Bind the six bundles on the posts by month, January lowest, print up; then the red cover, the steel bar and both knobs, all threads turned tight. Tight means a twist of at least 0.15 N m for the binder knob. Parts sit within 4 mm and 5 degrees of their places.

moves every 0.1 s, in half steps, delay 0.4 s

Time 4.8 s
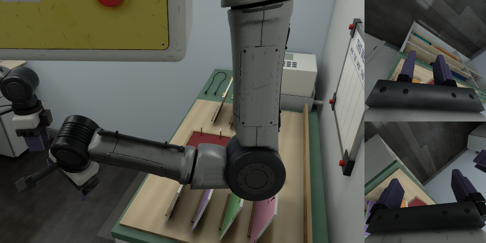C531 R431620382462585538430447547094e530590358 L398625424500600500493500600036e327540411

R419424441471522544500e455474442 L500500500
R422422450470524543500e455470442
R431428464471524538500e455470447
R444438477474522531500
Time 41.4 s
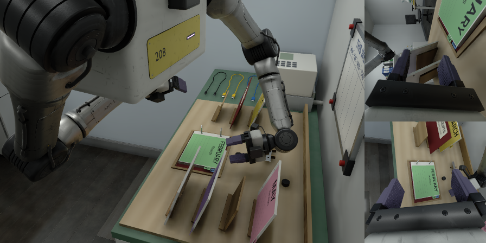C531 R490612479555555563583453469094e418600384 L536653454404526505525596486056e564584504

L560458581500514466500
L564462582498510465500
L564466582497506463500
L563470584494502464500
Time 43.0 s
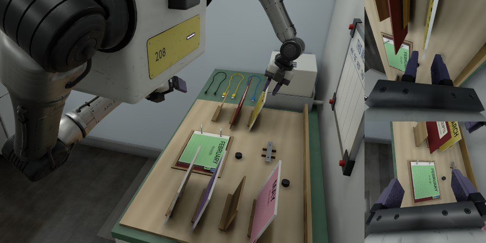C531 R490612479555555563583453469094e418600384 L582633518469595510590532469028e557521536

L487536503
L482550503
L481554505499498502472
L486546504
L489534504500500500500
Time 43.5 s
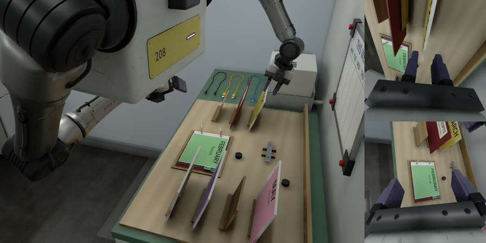C531 R490612479555555563582453469094e418600384 L583634519471595510590531469028e557521536

L493518502
hold
hold
hold
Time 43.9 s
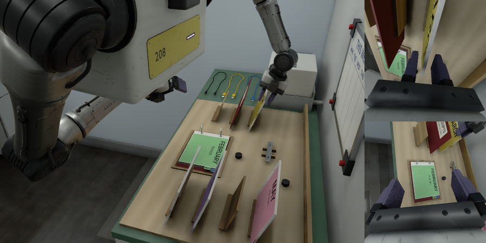C531 R490612479555555563583453469094e418600384 L579645520470595509590531470028e559529535

hold
hold
hold
L506480499
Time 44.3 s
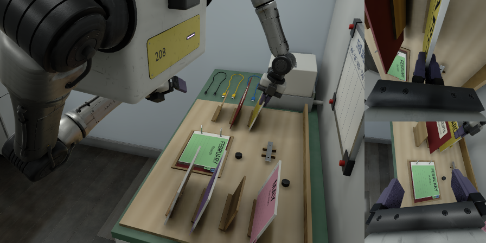C531 R490612479555555563582453469094e418600384 L578647520470595510590531470006e559531535

L509458495
L514434483503500505500
L514416467504500511500
L511410452504500517500
L503412443503500521500
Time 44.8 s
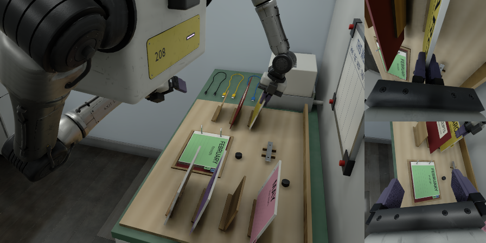C531 R490612479555555563583453469094e418600384 L579644520471595509590531469006e559529535

L494418435504500524500
L485422430505500528500
L469432425506502531500
L452446423506502534500
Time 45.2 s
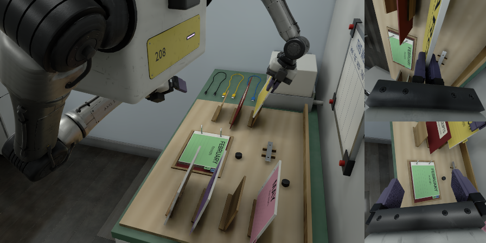C531 R490612479555555563582453469094e418600384 L581627512462592512587540470006e557521536

L432468428506502536500
L419490435505502538500
L410512443505502535500
L409526450506502534500
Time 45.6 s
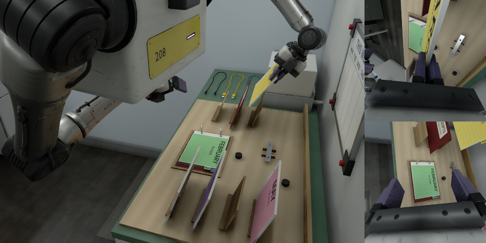C531 R490612479555555563582453469094e418600384 L576610496444581516576558472006e558521535

L412538456506502534500e520572475
L415548458506504534500
L421554460507504532500
L424562463509504533500
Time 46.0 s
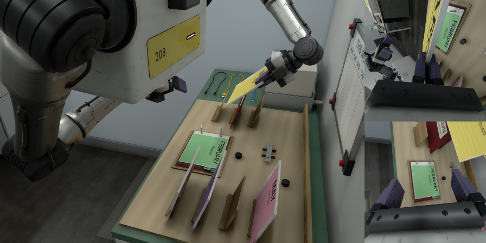C531 R490612479555555563582453469094e418600384 L558609483425563520558577473006e562531533

L433568468508504530500
L442576470508504530500
L451584472510504529500
L461588475508504528500
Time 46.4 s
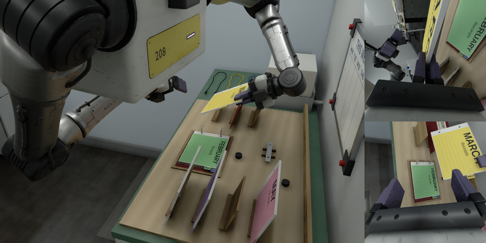C531 R490612479555555563582453469094e418600384 L542619475413544524538589476006e565549527

L473588483509504523500
L485584490507502519500e487572437
L493564496505502512500e491550451
L498542499502502507500e493532468
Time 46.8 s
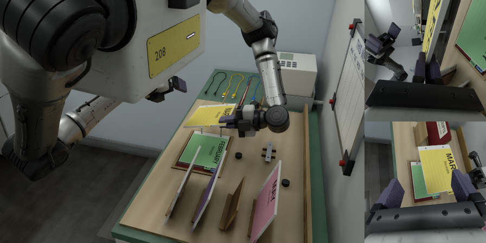C531 R490612479555555563582453469094e418600384 L528638467406518529513597481006e564571515

L500520500e496514483
hold
hold
L500500500503500500500
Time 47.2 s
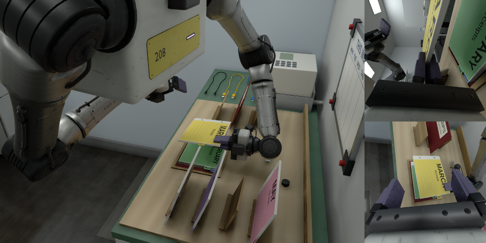C531 R490612479555555563582453469094e418600384 L525653465405504531500599485006e561587502

hold
hold
L499506502
L497512500502500501500
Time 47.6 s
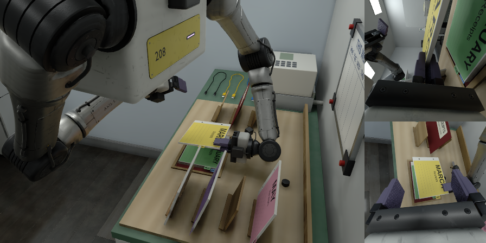C531 R490612479555555563582453469094e418600384 L525656465405504531499599485006e561589500

L497516500
L497518500
L499522502
L500528500500500500500
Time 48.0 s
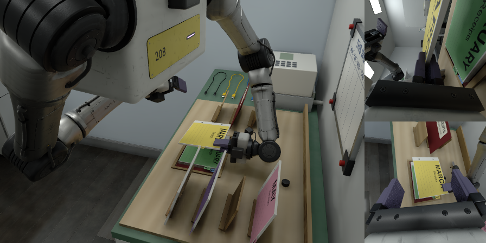C531 R490612479555555563582453469094e418600384 L525657465405504531499599486006e561590499

L500528500499500502500
L500524500499500502500
L500514500
hold
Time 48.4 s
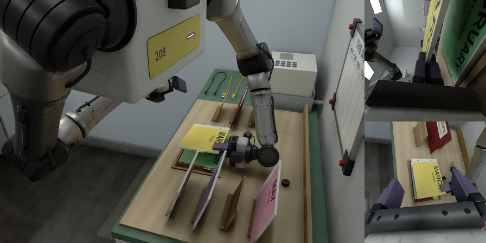C531 R490612479555555563582453469094e418600384 L524661465405503531499599486006e559592497

hold
hold
L500500500503500500540
L500500500504500498500
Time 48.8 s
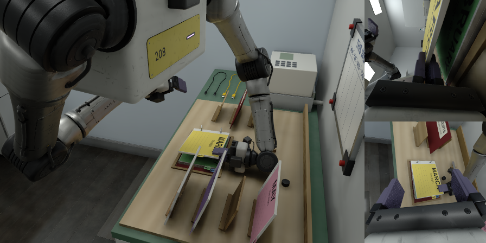C531 R490612479555555563583453469094e418600384 L524666465405503531498599485006e558595493

L500500500505500497500
L502500501507500498500
L502500501506500499500
L501500498506498499500
L509500492503494500500
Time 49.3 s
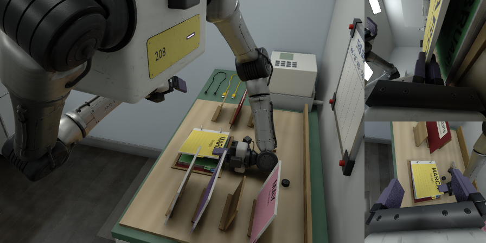C531 R490612479555555563583453469094e418600384 L524666465405503531499599486006e558595493

L518500481500488500500
L519500464500478500500
L512500451500468500500
L503500437500464500500
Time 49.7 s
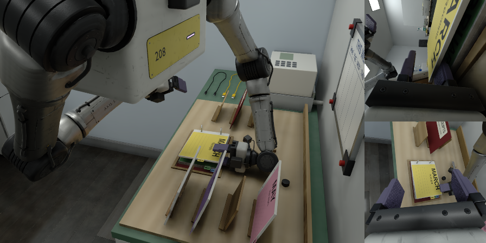C531 R490612479555555563583453469094e418600384 L525666465405503530500600491042e558595493

L499494432500466497500
L508472452498478493500
L517446483496492483500e526456547
L518426507495504475500
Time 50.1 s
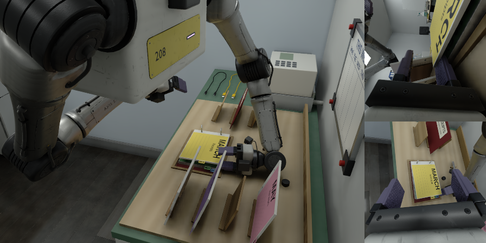C531 R490612479555555563582453469094e418600384 L528666456401503512502600491046e558596492

L510416516493510471482
L498418514494514469500
L493424512497516469500
L488434505497516469500
